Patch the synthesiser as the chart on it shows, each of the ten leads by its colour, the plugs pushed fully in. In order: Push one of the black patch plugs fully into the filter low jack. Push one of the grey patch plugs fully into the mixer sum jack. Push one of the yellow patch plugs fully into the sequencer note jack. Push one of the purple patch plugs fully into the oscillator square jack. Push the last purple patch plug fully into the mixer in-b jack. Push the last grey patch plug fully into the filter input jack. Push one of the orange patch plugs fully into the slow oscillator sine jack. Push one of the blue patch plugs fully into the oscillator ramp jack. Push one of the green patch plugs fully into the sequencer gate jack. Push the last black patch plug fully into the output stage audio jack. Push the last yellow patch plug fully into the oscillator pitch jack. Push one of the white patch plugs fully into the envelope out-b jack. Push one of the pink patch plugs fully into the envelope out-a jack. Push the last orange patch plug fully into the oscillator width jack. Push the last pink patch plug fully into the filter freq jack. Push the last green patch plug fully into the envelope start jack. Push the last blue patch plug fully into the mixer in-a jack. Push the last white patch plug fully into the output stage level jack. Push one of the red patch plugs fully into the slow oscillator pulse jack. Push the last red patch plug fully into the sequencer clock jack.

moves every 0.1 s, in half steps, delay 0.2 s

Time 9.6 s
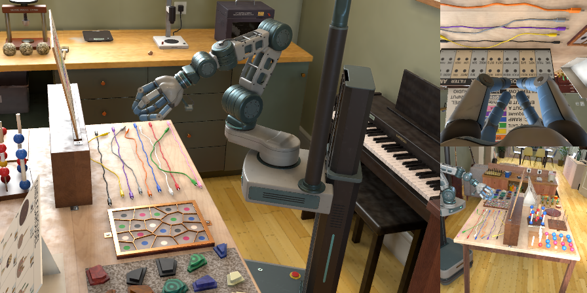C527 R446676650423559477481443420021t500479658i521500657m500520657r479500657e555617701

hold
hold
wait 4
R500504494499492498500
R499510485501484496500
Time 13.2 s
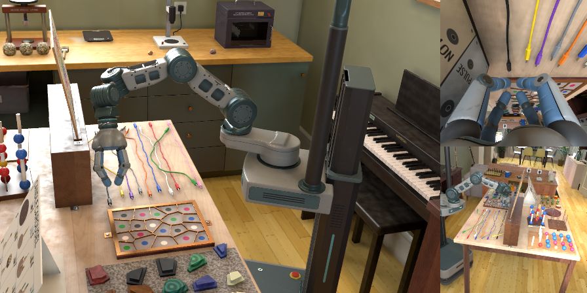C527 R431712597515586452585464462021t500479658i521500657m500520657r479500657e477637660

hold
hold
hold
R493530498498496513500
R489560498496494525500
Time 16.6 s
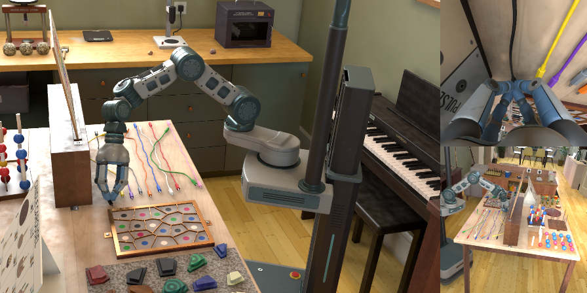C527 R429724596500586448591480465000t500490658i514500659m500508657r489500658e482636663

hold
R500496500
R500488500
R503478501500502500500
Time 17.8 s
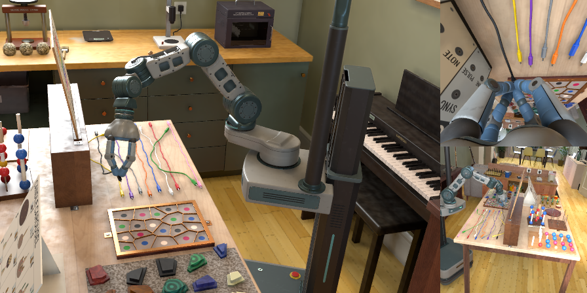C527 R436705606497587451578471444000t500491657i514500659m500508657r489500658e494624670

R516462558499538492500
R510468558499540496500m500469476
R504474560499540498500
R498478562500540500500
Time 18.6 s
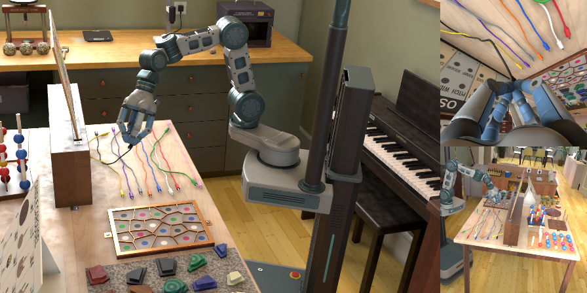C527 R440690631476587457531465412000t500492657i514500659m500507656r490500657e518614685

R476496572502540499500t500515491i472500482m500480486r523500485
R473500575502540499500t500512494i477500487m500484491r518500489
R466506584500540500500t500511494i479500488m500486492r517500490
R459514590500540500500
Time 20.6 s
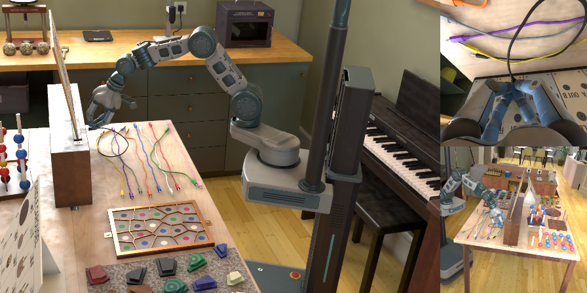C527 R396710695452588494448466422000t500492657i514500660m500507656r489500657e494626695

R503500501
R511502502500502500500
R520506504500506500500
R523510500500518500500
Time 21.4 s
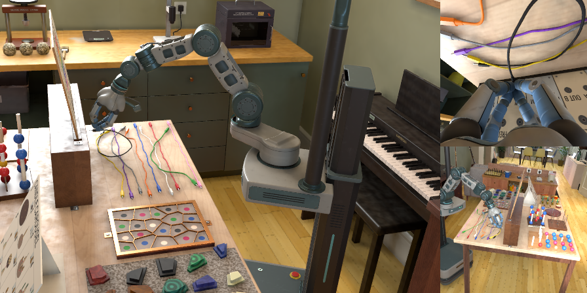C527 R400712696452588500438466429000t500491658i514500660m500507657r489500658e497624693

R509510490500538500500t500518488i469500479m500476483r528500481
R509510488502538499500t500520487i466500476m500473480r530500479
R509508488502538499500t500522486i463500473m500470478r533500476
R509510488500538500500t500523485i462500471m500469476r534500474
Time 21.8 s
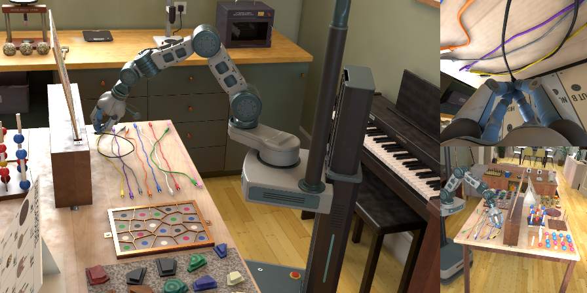C527 R402714694453587513421465449000t500492657i514500660m500507656r489500658e497623686

R509510490500538500500
R509510490502538499500t500520486i464500474m500472479r532500477
R509510488502536499500t500519488i466500476m500474481r530500479
R509514488500536500500t500516490i470500481m500478485r525500483
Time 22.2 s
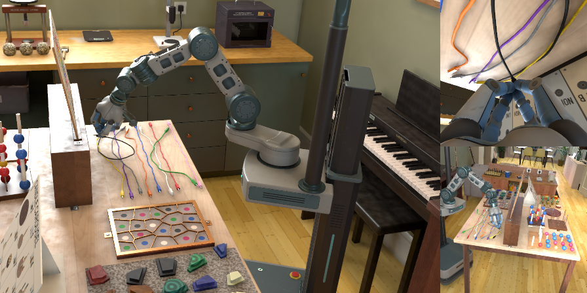C527 R405716692459587526410465473000t500492657i514500660m500506656r489500657e493624678

R509518490500536500500t500511494i478500487m500486491r518500489
R506524494500528500500i479500488m500486492r517500490
R502528495500516500500t500511494
R502524499500508500500
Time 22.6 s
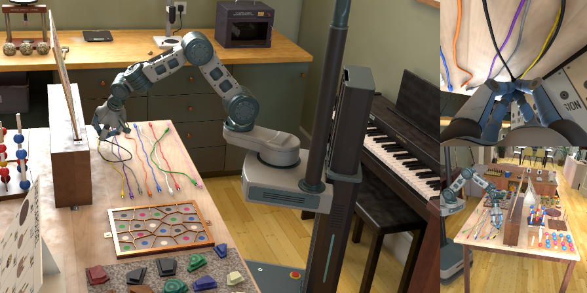C527 R407719690467587536406465498000t500492657i514500660m500507656r489500658e489626671

R500514500
R500508500
hold
hold
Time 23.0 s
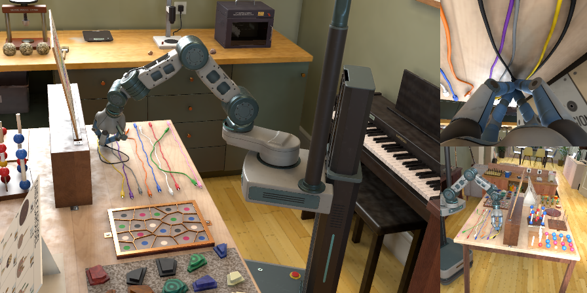C527 R407723690470587538406465506000t500492657i514500660m500507657r488500658e486629669

hold
R500500500499498498500t500509495i481500489m500488492r516500491
Rt500501497i490500493m500497496r507500495
R500500500500496500500t500492500i502500497m500509500r496500499
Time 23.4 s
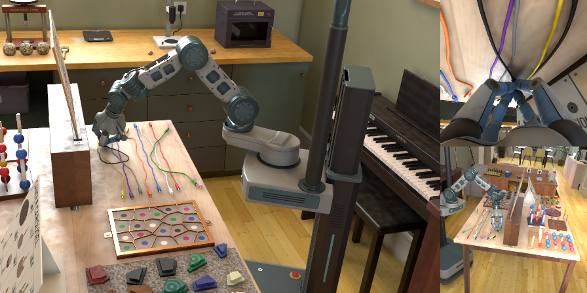C527 R407724690470587538406465506000t500492657i514500660m500507657r488500658e486629669

R500502500500492500500t500488500i507500498m500513501r491500499
R500502500500482500500t500489501i508500499r492500500
R500502500500472500500i505500501e519494525
R499502498500466500500m500503501
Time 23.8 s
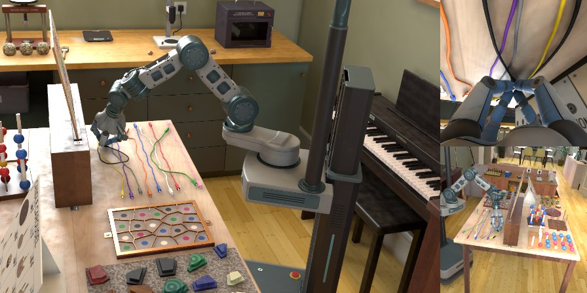C527 R407724689469588537406466503010t500485657i516500657m500514656r485500657e486628670

R500502500500468500500t500500501
R499500498500480500500
R500500500500490500500t500501500
hold
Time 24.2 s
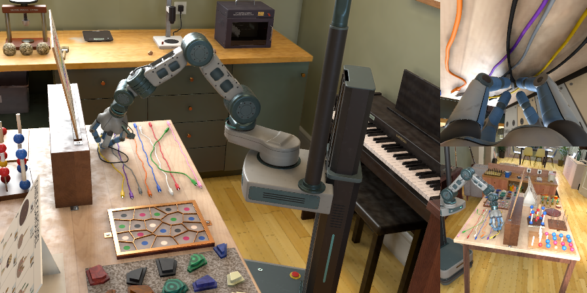C527 R407724689462588530408466482023t500479657i521500658m500521657r479500657e490627675

hold
hold
hold
R500500500500488500500
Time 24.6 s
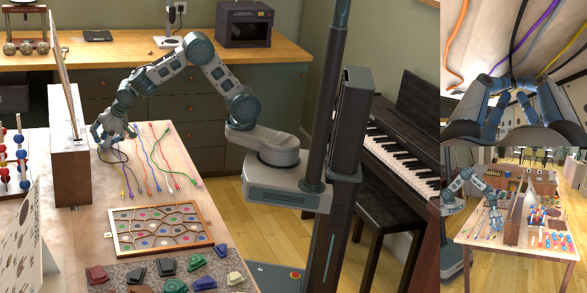C527 R407724689461588528409466478022t500480657i521500658m500521658r479500657e490627676

R500500500500478500500
R501500502498478501500
R500500500498484501500
hold
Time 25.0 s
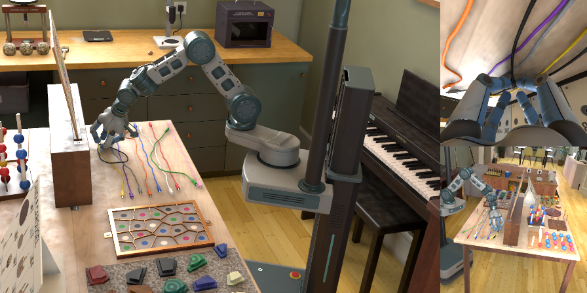C527 R407724689459588525411466470022t500480657i521500658m500521658r479500657e492626677

R500500500500498500500
hold
hold
Rt500502500i497500500m500497500r502500500
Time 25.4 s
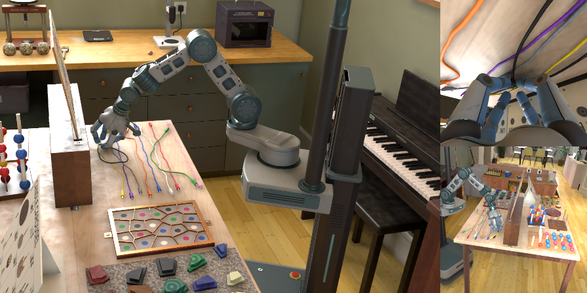C527 R407724689457588521413466464022t500480657i521500658m500521658r479500657e493625679

Rt500505500i494500500m500495500r505500500
Rt500505500i494500500m500494500
Rt500505500i494500500m500494500r505500500
Rt500505500i494500499m500494500r505500500
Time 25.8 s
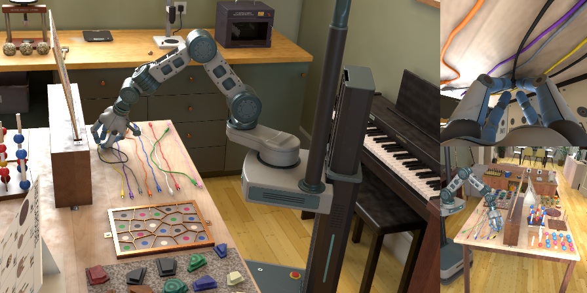C527 R407724689457588521413466464018t500482658i518500658m500519658r481500657e493626679

Rt500506500i493500499m500494500r505500500
Rt500507499i492500499m500494500r505500500
Rt500508499i492500499m500494500r505500500
Rt500508498i491500498r506500500
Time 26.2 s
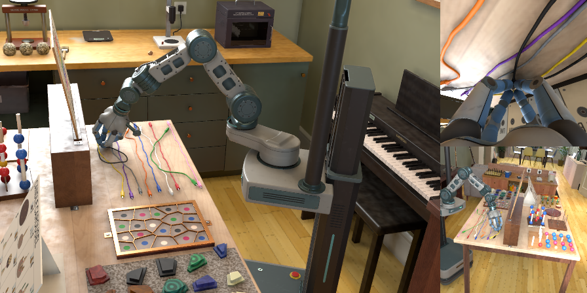C527 R407724689457588521413466464007t500485659i515500659m500512658r487500658e493626679

Rt500507498i493500497m500496498r505500499
Rt500513494i482500491m500485492r513500493
Rt500519489i473500484m500476485r522500486
Rt500522486i467500479m500471481r527500482
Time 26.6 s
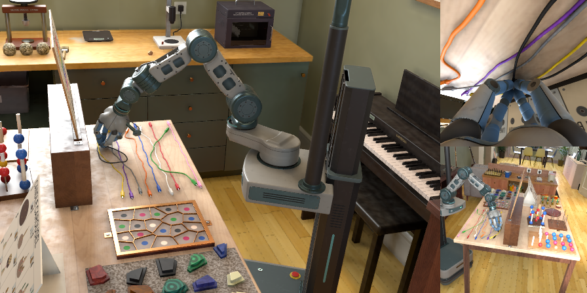C527 R407724689457588521413466464004t500487660i514500661m500510660r488500659e493625679

Ri468500480
Rm500473482
Rt500521488
hold
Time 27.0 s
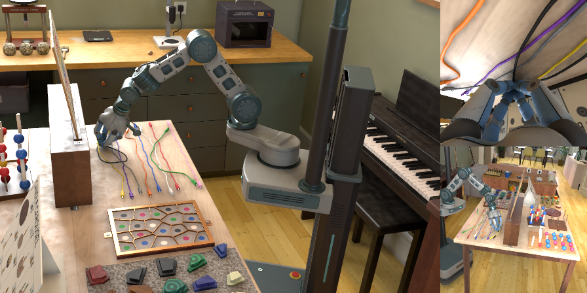C527 R407724689457588521413466464000t500489659i512500660m500508658r490500658e493625679

hold
R498498501t500524486i466500477m500469479r529500480
R498496501t500528482i461500471m500464473r534500474
R500488500i460500470m500464472r535500473
R500478500500498500500t500528481
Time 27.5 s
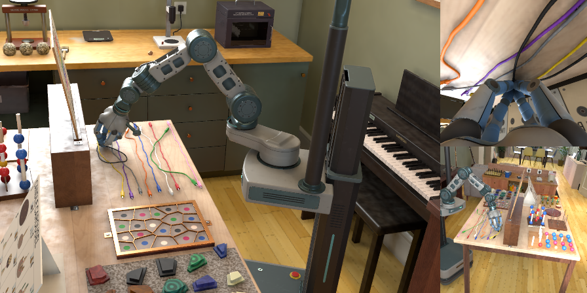C527 R407724689457588521413466464000t500489659i512500660m500508658r490500658e493625679

R501464504500492500500
R503454508500486500500
R505456513500476500500
R508464516500466500500
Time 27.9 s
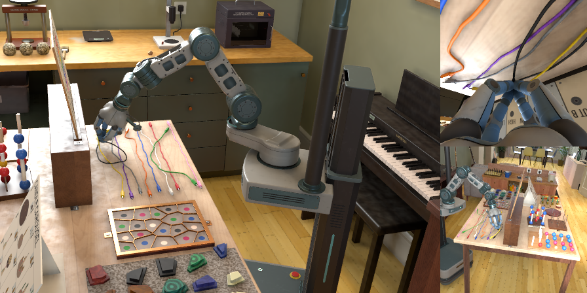C527 R407718689456588520414466461000t500489659i511500660m500508658r491500658e495624680

R507472519500462500500
R507476519500460500500
R504480518498460501500
R502482518498462501500
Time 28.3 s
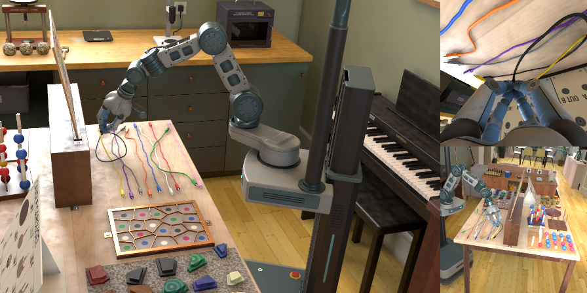C527 R408711692452588509426466441000t500489659i511500660m500508658r491500658e502620687

R499482522500462500500
R492484520500462500500
R474496511500466500500
R455508503498470501500
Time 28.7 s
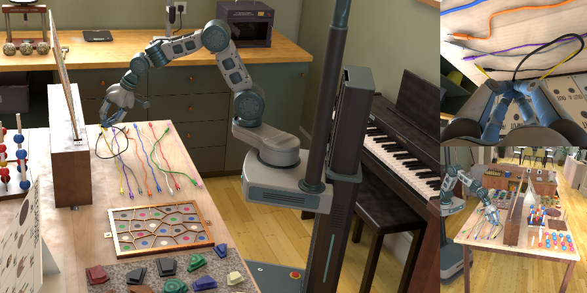C527 R408707696452588495446466423000t500489659i511500660m500508658r491500658e505620695

R447518493497482499500
R450518490500494500500
R464512487
R475504490
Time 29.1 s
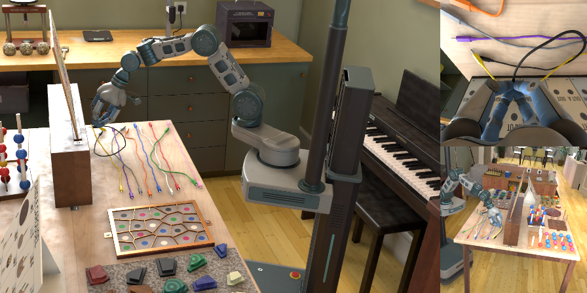C527 R399709696454588486460466415000t500489659i511500660m500508658r491500658e497626699

R482500498
R487500498
hold
hold
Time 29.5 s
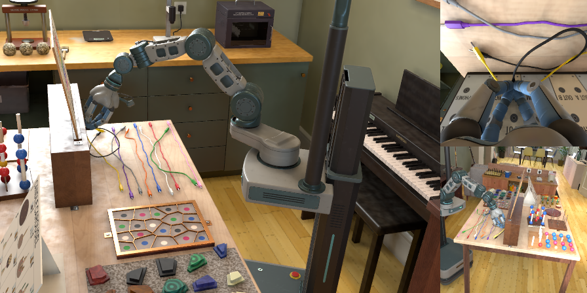C527 R394710694454588486460466415000t500489659i511500660m500508658r491500658e492629698

hold
hold
R495500498499500503500t500531478i456500464m500460466r539500468
R490500497496500508500t500533476i454500460m500457462r541500464
R490502497494500519500t500534475i453500459r542500463
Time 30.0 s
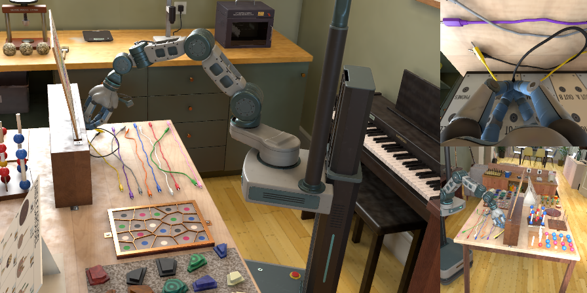C527 R393710694454588486461466415000t500489659i511500660m500508658r491500658e491630697

R494500496492500530500m500457461
R494498496490500537500
R492500494490500537500
R487498492492500526500
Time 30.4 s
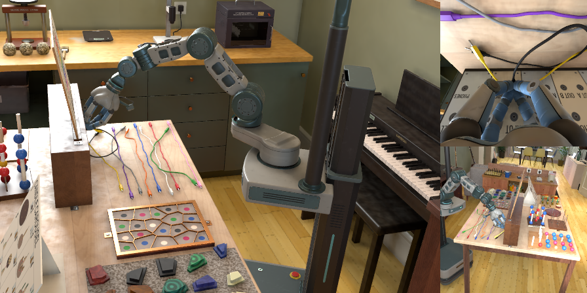C527 R392710694444581483465458416000t500489659i511500660m500507658r491500658e494628699

R482496491
R478496486500498500500
R476496487502498495500
hold
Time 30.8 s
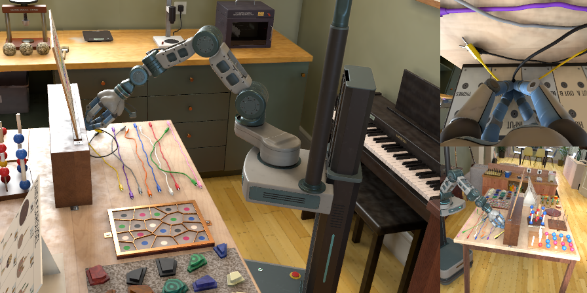C527 R392711694431570480472449419000t500489659i511500660m500507658r491500658e497628702

hold
hold
R488498491
R494498494
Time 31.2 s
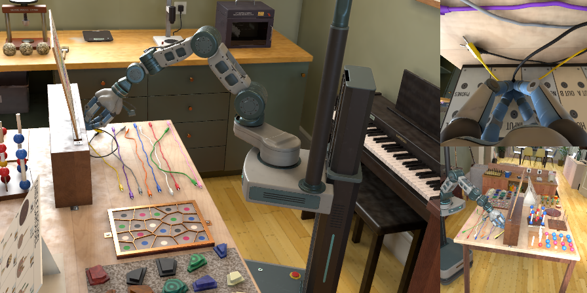C527 R392710694435573481470452418000t500489659i511500660m500507658r491500658e496628701

R501498497
R506498498
R506498498
R509498501
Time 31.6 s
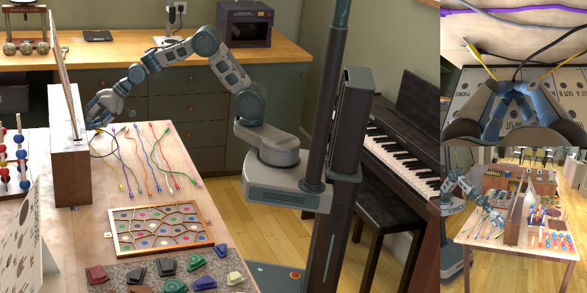C527 R393710694434573480471451418000t500489659i511500660m500507658r491500658e497627701

R511498502
R512498504500500500500
hold
hold
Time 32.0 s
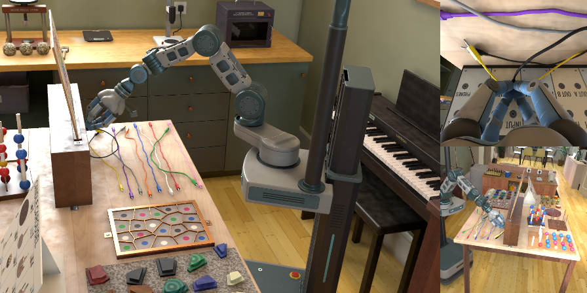C527 R394711694433572480471451418000t500489659i511500660m500507658r491500658e498627702

hold
hold
R500498500
hold
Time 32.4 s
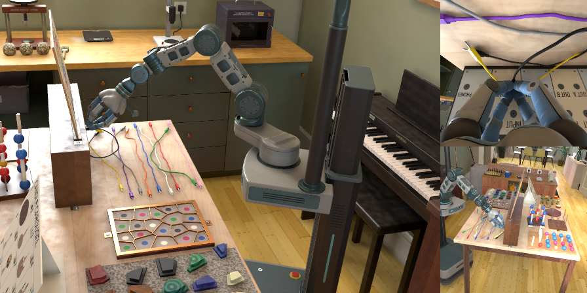C527 R395710694434572480471451418000t500489659i511500660m500507658r491500658e499626702

hold
hold
hold
hold
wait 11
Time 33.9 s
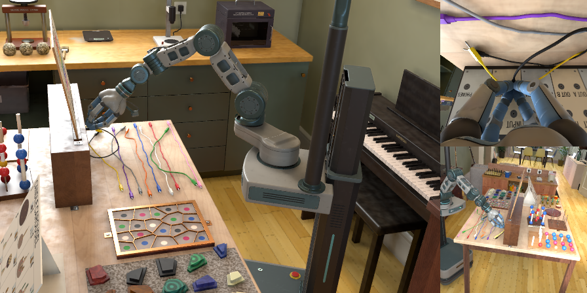C527 R395710694434572480471451418000t500489659i511500660m500507658r491500658e499626702

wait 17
R507498502t500533476i454500461m500458463r541500465
R516500503501500497500t500532477i455500463m500460465r539500467
R523506507505500485500t500531479i457500465m500461468r538500469
R528516507508500470500t500530479i458500466r537500470
R521522505510500463500t500530480i458500467m500462469r537500471
R514524504510500463500t500529480i459500468m500463470r536500471
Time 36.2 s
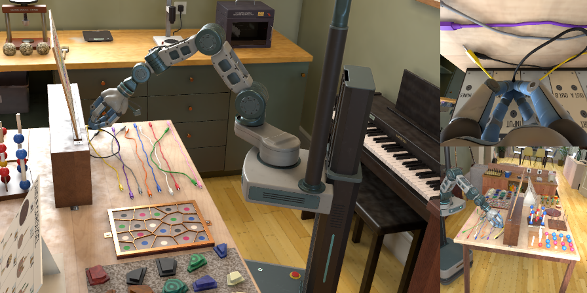C527 R398711695437575482469454417000t500489659i511500660m500507658r491500658e500625702

R510524503512500462500
R514522504512500462500t500529481i459500469m500463471r536500472
R535518509509500471500
R552508516505500483500i460500469m500464471r535500473
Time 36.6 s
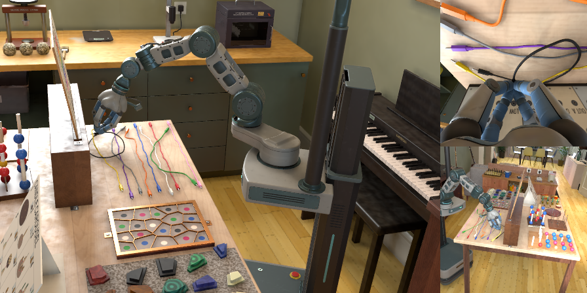C527 R402716697459590488458470414000t500489659i511500660m500507658r491500658e494628698

R546486516498500507500
R525470506492500526500t500528481e566470526
R511462502489500536500
R507462502489500536500
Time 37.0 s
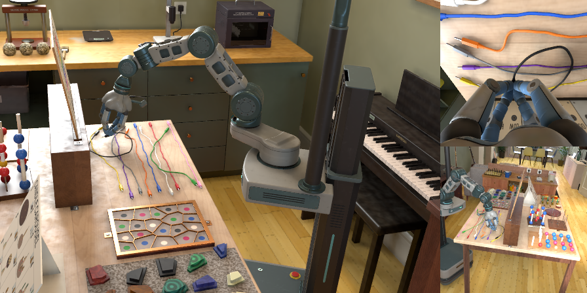C527 R410717699469595491456477413000t500489659i511500660m500507658r491500658e496626698

R504470501490500531500
R502478499493500522500
R501486502495500515500
R500494500
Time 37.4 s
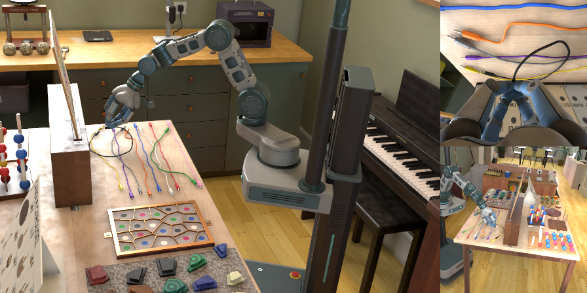C527 R411710699447583485463461416000t500489659i511500660m500507658r491500658e509621703

R500498500499500503500
hold
hold
R495502498499498504500
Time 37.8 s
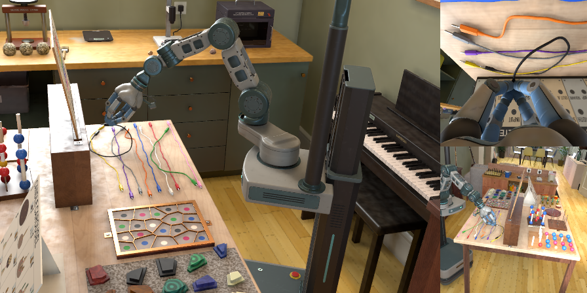C527 R411708699441579483466456417000t500489659i511500660m500507658r491500658e511620704

R483504495498496507500
R460510489496494512500
R439514483495494515500
R438514481496496512500
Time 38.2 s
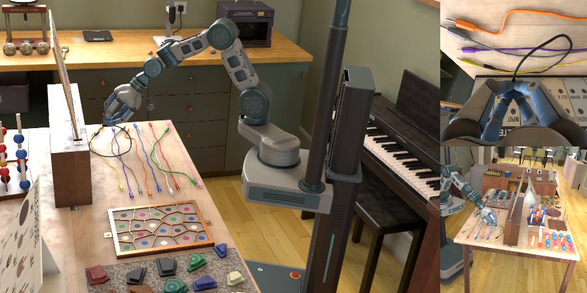C527 R409708699439577481469455416000t500489659i511500660m500507658r491500658e510621704

R450508485
R466502488
R479500495
R486498496
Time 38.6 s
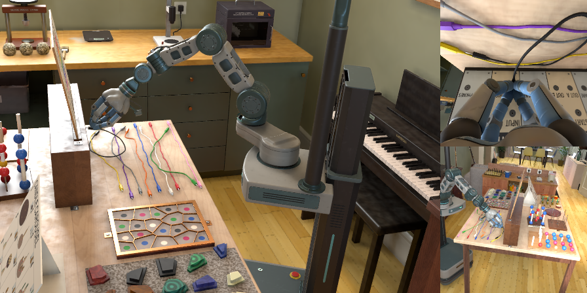C527 R397711695434572477475451417000t500489659i511500660m500507658r491500658e501626704

R489498498
hold
hold
hold
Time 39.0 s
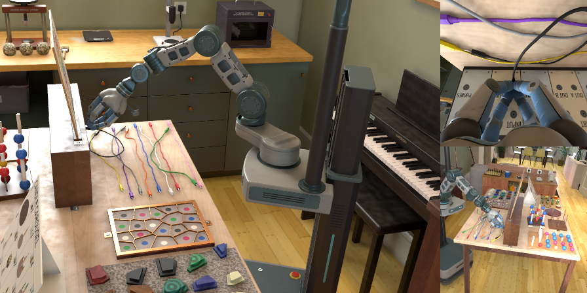C527 R395711695435573478474451417000t500489659i511500660m500507658r491500658e499628704

R499498496
R506498498
R506498500502500499500
R503498501502502493500
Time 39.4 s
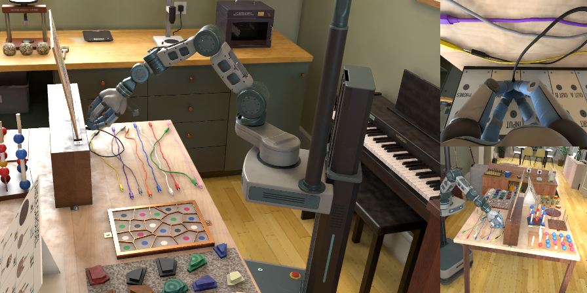C527 R396711695435572478474451417000t500489659i511500660m500507658r491500658e499627704

R498498501505502483500
R496498499507504478500
R495498498507504483500
R495498498
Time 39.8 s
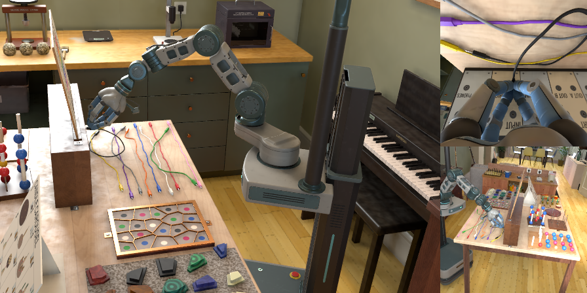C527 R396710695440578480470455416000t500489659i511500660m500507658r491500658e499627703

R494500500
R490500497
R492500494
R492500496
